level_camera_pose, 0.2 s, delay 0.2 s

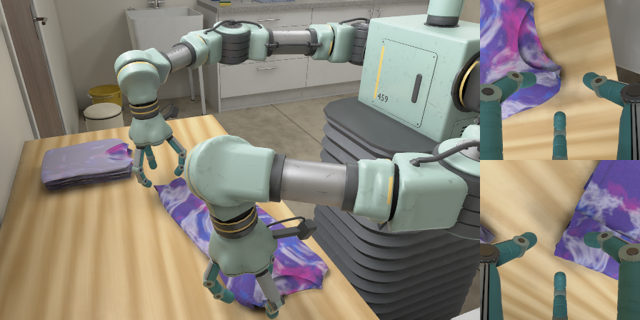R -191 454 760, 7 100 5, 53 1 -85, 67, tips 0 -41 147, 36 21 146, -36 21 147. L 22 457 409, 19 98 11, 53 0 -85, 67, tips 0 41 146, 36 -21 147, -36 -21 146. Base. Camera 509, 0 49 87, 100 0 0
R452613440507600505553501415067t500500500i500500500m500500500 L505614352519598511553500415067t500500500i500500500m500500500 B500500500

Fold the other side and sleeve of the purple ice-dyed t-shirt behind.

R461600441504600503553501415067m501500500 L511601359510599506553500415067
